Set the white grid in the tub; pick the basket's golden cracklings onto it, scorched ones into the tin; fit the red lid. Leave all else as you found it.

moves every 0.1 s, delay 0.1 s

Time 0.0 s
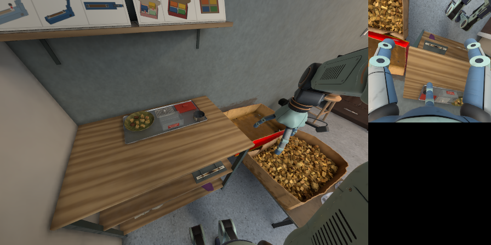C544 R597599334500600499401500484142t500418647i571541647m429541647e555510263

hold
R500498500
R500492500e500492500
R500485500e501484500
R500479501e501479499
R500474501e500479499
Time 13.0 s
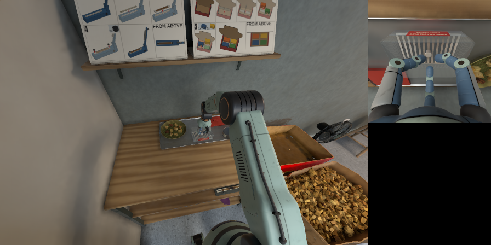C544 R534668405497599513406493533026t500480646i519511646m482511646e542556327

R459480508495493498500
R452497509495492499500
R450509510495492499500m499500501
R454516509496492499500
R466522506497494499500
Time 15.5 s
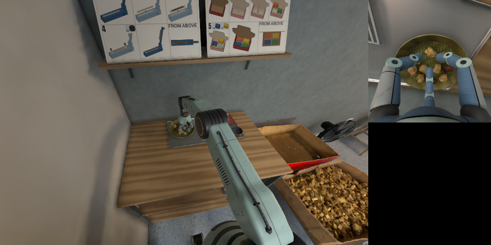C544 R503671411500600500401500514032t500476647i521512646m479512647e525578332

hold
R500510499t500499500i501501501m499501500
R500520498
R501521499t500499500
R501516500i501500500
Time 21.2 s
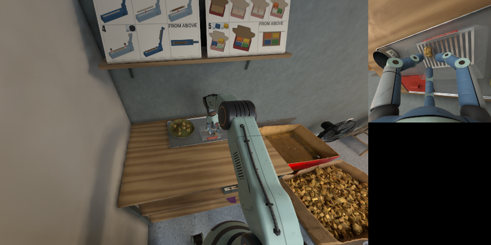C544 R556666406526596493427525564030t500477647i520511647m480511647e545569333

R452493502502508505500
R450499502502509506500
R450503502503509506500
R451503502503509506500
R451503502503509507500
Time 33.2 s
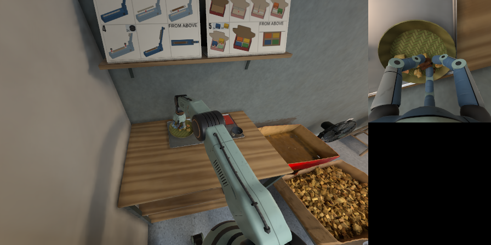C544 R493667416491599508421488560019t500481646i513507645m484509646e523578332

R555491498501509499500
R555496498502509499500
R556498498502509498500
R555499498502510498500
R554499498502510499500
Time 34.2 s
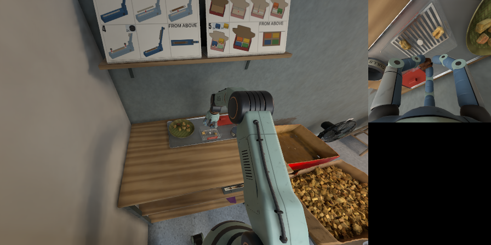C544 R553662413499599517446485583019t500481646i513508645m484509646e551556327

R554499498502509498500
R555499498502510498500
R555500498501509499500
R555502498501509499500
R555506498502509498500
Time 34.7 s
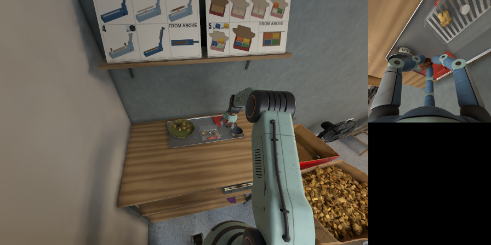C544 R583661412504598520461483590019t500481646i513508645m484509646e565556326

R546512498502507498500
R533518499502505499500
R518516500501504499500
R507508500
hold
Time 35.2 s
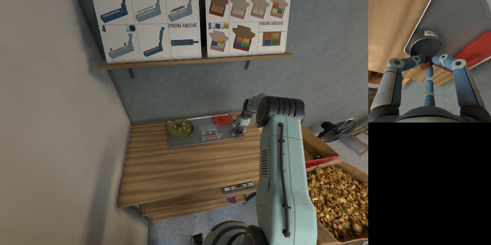C544 R605668410508597522472481594019t500481646i513508645m484509646e575562327

hold
hold
R500507501500499500500
R499513501500498500500
R499514500500498500500
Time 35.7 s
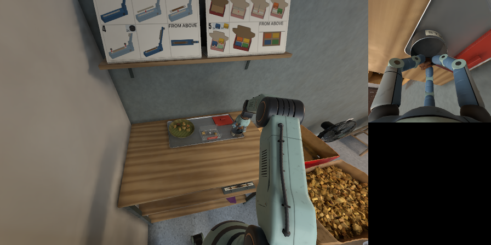C544 R605670411509597522472481594019t500481646i513508645m484509646e575563327

R499511500500498500500
R499506500
R500502500
hold
hold
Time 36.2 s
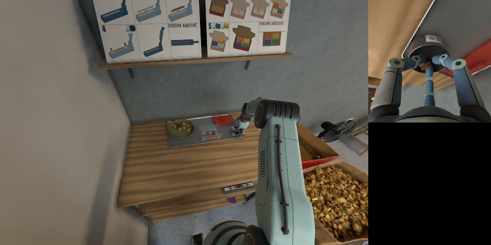C544 R605674411508597522469481593019t500481646i513508645m484509646e575566328

R500499500t500501500m502498499
Rm501499500
R500498500t500499500i501501500m499501500
R499495500t500497500i503502500m497502500
R497482500t500495500i505503500m496502500
R491469500500499499500i505503500m496502500
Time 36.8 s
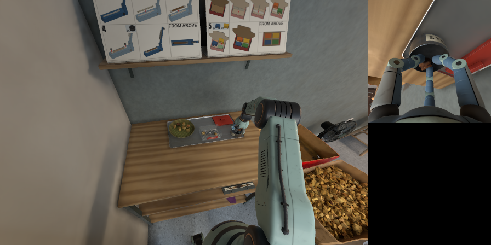C544 R605673411508597522469481593022t500479646i514508645m482510646e575565328

R477464501499495499500i506503501
R463468502498491500500m498501500
R453480504498489500500t500499500i504502501
R447491504498488499500
R446500504498487499500t500499501
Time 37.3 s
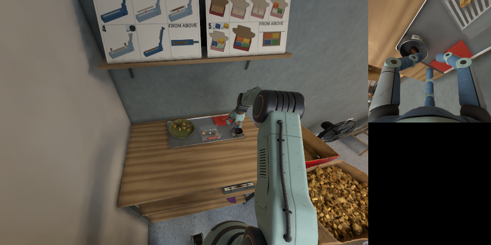C544 R590658412507597522458483589033t500475646i521512646m478512646e567554325

R445504504498486500500
R444506504498486500500
R445505504498486500500
R446505504498486500500
R445505504498486499500
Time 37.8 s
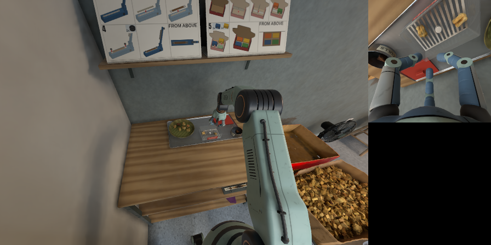C544 R559659414503598519437487576035t500474647i522513646m478512646e553555327

R444505504499486499500
R444506503498485500500
R445505504498485500500
R445506504498486500500
R445506504498486500500
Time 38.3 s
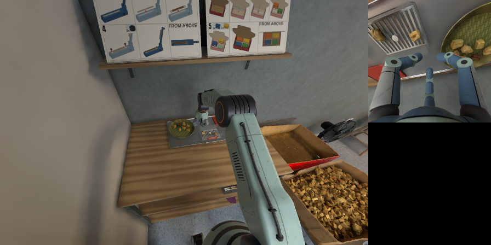C544 R529662417499599516418491557035t500474647i522513646m478512646e539562329

R446507504499487500500
R445510504499488500500
R449514503499489499500
R461520502499490500500
R476522502499493500500
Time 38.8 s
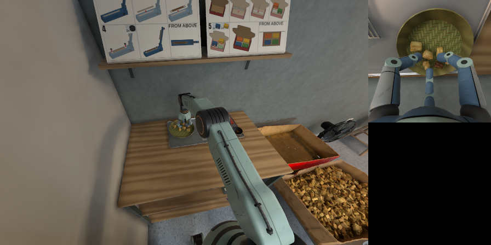C544 R499667419498599512407494536035t500474647i522513646m478512646e524579332

R488514501500496500500
R497504501
hold
hold
hold
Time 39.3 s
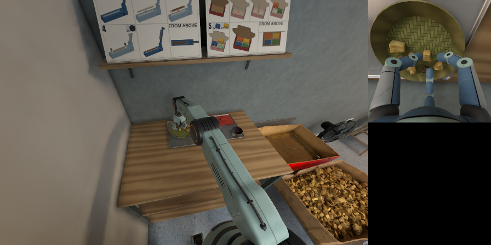C544 R492673419497599511404494529035t500474647i522513646m478512646e521588333

R500500500
R501504501
R502512502
R503516502500500501500
R503514502
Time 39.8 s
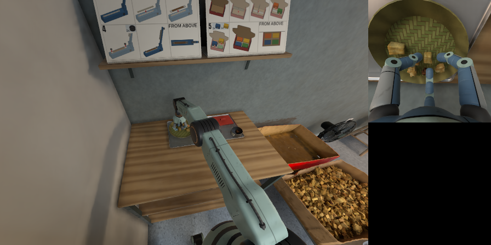C544 R493676420497599511404494529035t500474647i522513646m478512646e521591333

R502509501
hold
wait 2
Rt500505500i497498501m504498501
hold
Rt500506500i496498500m504498500
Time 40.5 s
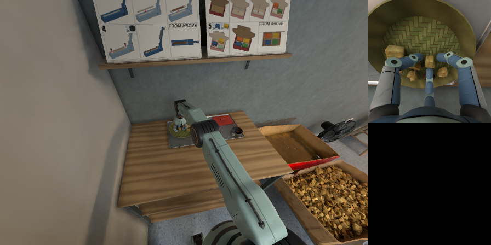C544 R494679420496599511404493529033t500476647i522513646m479512647e521594334

R500500501t500505500i495497500m506497500
Rt500505500i495497500
Rt500505500i495497500m505497500
Rt500501500i498499499m502499499
Rt500504498i494497497m506496497
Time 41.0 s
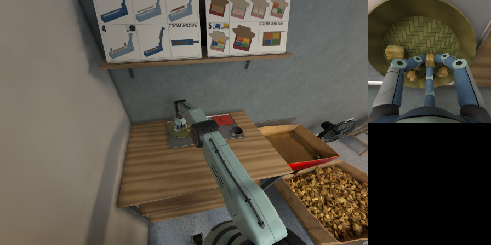C544 R494679421496599511405493529020t500483647i516510648m485509648e521594334

Rt500506496i492495495m508495495
Rt500506497
R500499500m506497497
R500498500i494495497
R500497500
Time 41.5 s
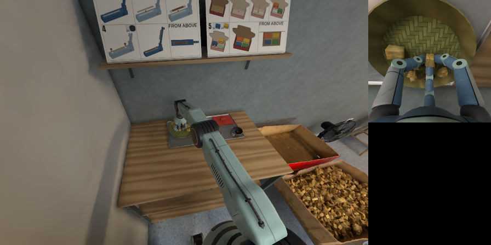C544 R494679420496599511405493529017t500484646i515509646m487507646e522594334

R500496500
R500493500
R503488499500501500500
R513481498501503499500
R524475497503505499500
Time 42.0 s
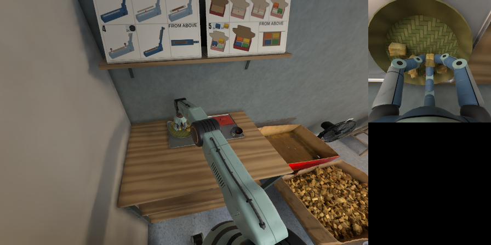C544 R494676420496599511405493529017t500484646i515509646m487508646e522590333

R536476496504508498500
R546482494505511497500
R550489494506512496500
R552492494506513496500
R552495493506514496500
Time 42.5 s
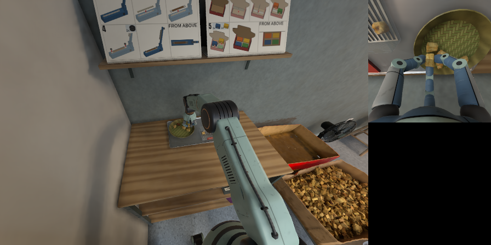C544 R515665418503598520410494544017t500484646i515509646m487508646e530565329

R551495493507514495500i494494497m505498498
R552495494507514495500
R552496494507513496500
R552498494506513496500
R550500494505512496500
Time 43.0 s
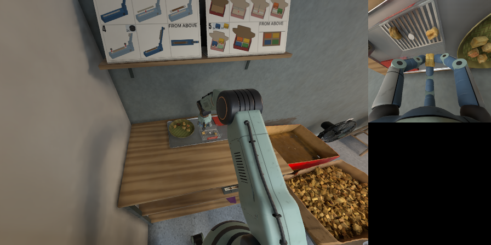C544 R544662414516594530424492565017t500484646i516509647m487508646e541553325

R541504495505510497500
R531508496504507497500
R516506498
R505502500500501499500
Ri493494496m503497498
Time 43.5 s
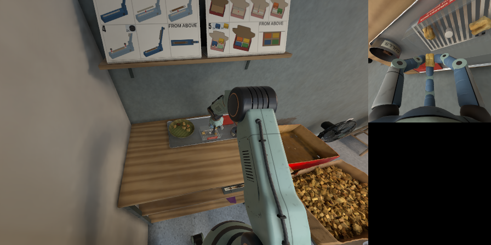C544 R563664412526590534434491575017t500484646i516509647m487508646e547551324

R499500500
R499502500500501500500
R500514501499503501500
R500525501497504502500
R500526501497504502500
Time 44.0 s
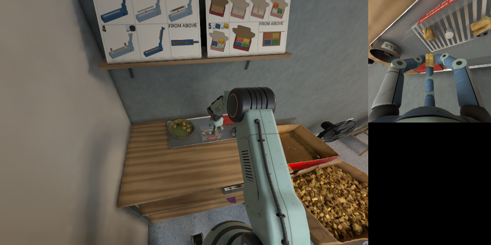C544 R563667412527591533436491576017t500484646i516508646m487508646e547553326

R500521501498503501500
R500512500
hold
R500500500500500500500
Rm503498499
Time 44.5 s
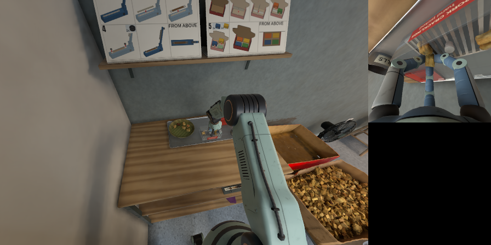C544 R563676412526592529440493579017t500484646i516508646m487508646e547560329

Rt500504498i495496497m502499499
R500499500t500502499i498499499m501499499
R500498500t500499500i501500500m499500500
R500497500t500497500i503501500m497502500
R499495500t500495500i504502500m496503500
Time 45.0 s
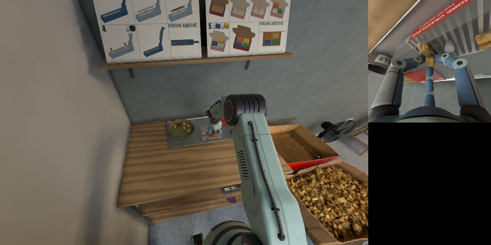C544 R563675412526592528440493579019t500482647i517509647m486508646e547560329

R495484501t500493500i506503500m494503500
R488472501499500501500t500495500i503502500m495503500
R473470503496502504500t500498500
R459478505494504507500
R450489506494504508500
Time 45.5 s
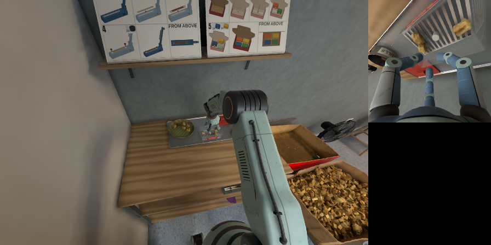C544 R555664413523594525442493581032t500476647i521512646m479512646e545555327

R447497507493504509500m500500501
R445503507492504510500
R446507506493504510500
R447512506493505509500
R450515506493504508500
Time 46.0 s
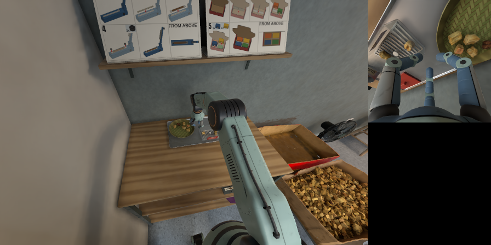C544 R525665417508599511450495586033t500476647i521512646m479512647e535566331

R463520505495503507500
R477521503497502506500
R489514502
hold
hold
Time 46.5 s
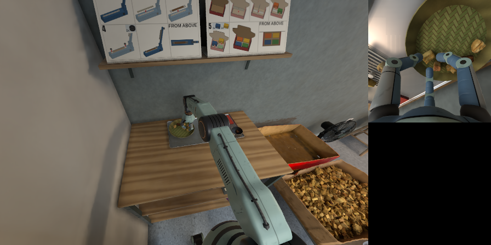C544 R510673418499600503454497589032t500476647i521512646m479512647e529586335

hold
hold
hold
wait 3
R500508501499499500500
R500515500499497500500
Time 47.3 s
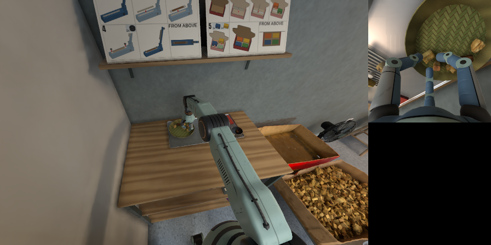C544 R510673418499600503454497589032t500476647i521512646m479512647e529586335

R500517500500497500500
R499512500500498500500
hold
R500502500500499500500
R500501500
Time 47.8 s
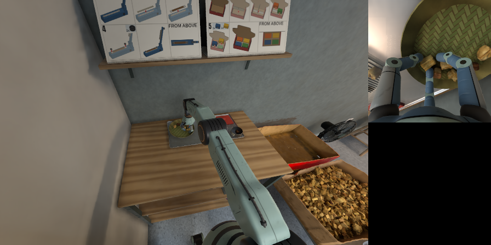C544 R510680418499600502450497587032t500476646i521512646m479512647e529593336

hold
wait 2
Rt500504500i496498500m505497499
R500500500
Rt500505500i496498500m505497500
R500499501t500499500i496498500m499500500
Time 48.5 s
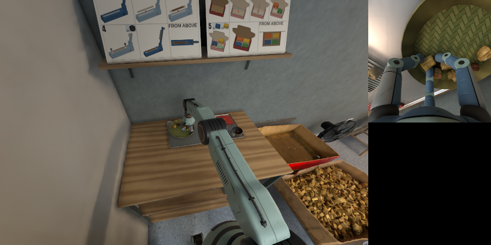C544 R510680418499600502450498587025t500479647i518510647m483510646e529592336

Rt500499500i496498500m499500500
Ri496498500
Ri495497500
Ri495497500
Ri495497500
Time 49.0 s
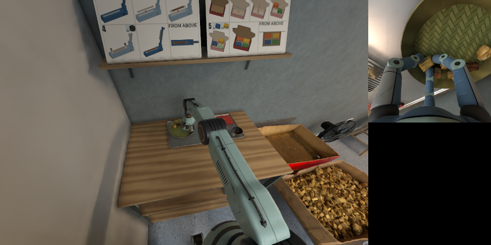C544 R510680418499600502450497587022t500478647i513507647m482510647e529593336

Ri495497500
Ri495497500
Ri495497500
Rt500503499i497498498m503498499
Rt500506498i494497496m508496497
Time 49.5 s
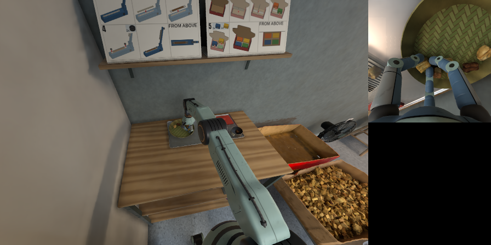C544 R510680418499600502450497587017t500478647i506503647m482510647e529592336

Rt500505500i498499500m504498500
Rt500499500i500500501m500499500
Rt500502499i496497498m503497498
Rt500503498i495497496m505496497
Rt500506498i495497497
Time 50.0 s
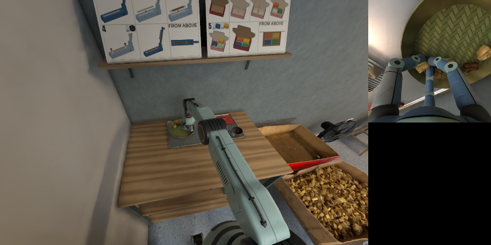C544 R510679418499600502450497587011t500480646i503501646m485509646e529592336

hold
Rt500503499i499499500m502497499
Rt500503499
Ri498499499m503496499
hold
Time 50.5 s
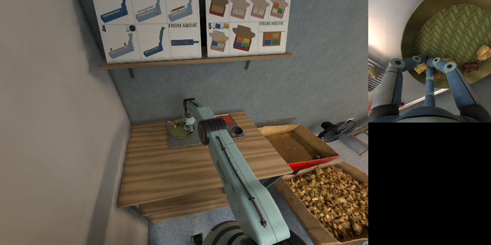C544 R510679418499600502450497587008t500482646i501500645m486509646e529592336

hold
Rm503496498
hold
R500499500t500504498i498498498
R500498500
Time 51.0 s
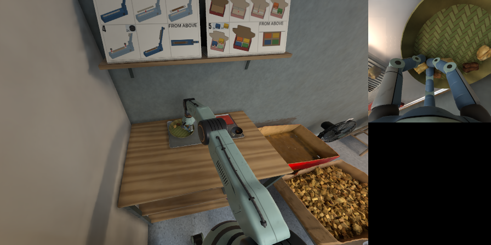C544 R510679418499600502450497586008t500482646i501500645m486508646e529592336

R500497500
R500494500
R501490499m504496498
R506484498500498500500
R513478495499494500500m504495498
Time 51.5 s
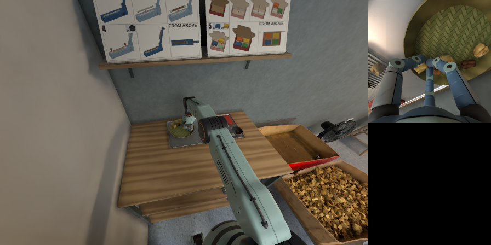C544 R510676418499600502450497586007t500482646i500500644m486508646e529590335

R520476492497490501500
R527479489496486502500
R531484488496484502500
R533488487496483502500
R532492487495483501500
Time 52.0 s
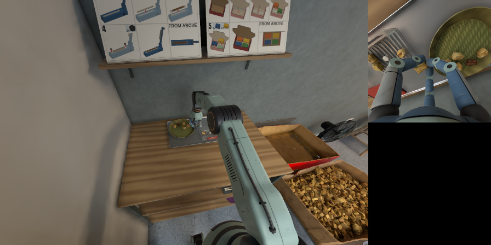C544 R524665413496600497431500572007t500481646i500500644m486508646e536575334

R532493487495482501500
R532495488495483502500
R534497487495483502500
R533500487496484502500
R529504488497487501500
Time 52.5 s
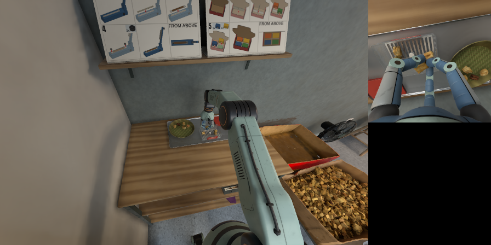C544 R542662405495599486411502545007t500481646i500500644m486508646e546569333

R519506492498491500500
hold
hold
R499500500
hold
